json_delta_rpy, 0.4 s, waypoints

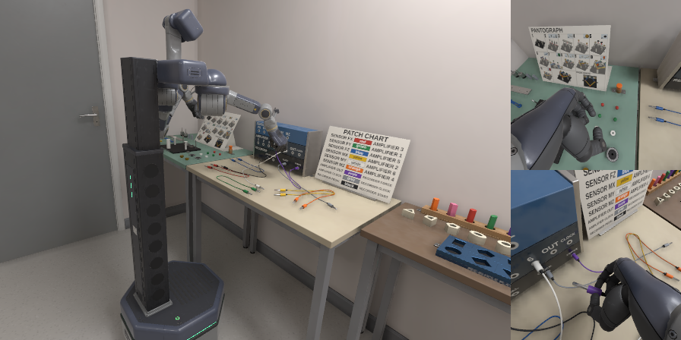R 543 -140 157, 22 45 -86, 45 -83 -32, 1, tips 18 35 106, 18 58 107, 7 45 63, -10 44 56, -22 42 51. L 420 435 249, 10 -43 -90, -81 -56 18, 11, tips 17 -29 106, 17 -65 108, 7 -44 74, -10 -40 66, -22 -39 59. Base. Camera -508 -1119 496, 65 70 -30, 75 -66 6

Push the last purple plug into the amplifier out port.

{"right": {"position": {"x": 30.2, "y": 12.6, "z": -4.2}, "rotation": {"roll": 7.5, "pitch": 4.1, "yaw": -22.0}, "grip": 0.00, "thumb": {"thumb_x": 1.7, "thumb_y": 10.0, "thumb_z": -5.0}, "index": {"index_x": 1.9, "index_y": -9.9, "index_z": -5.1}, "middle": {"middle_x": 0.0, "middle_y": 0.1, "middle_z": -0.5}, "ring": {"ring_x": -0.1, "ring_y": 0.1, "ring_z": -0.2}, "little": {"little_x": 0.3, "little_y": 0.0, "little_z": 0.3}}, "left": {"rotation": {"roll": 0.1, "pitch": 0.0, "yaw": 0.0}, "grip": 0.12, "index": {"index_x": 0.1, "index_y": 0.5, "index_z": -0.2}, "middle": {"middle_x": 0.0, "middle_y": -0.1, "middle_z": 0.2}, "ring": {"ring_x": 0.0, "ring_y": 0.1, "ring_z": 0.0}, "little": {"little_x": 0.2, "little_y": 0.0, "little_z": 0.1}}, "base": {"forward": 0.0, "left": -0.1, "turn_left": 0.0}}
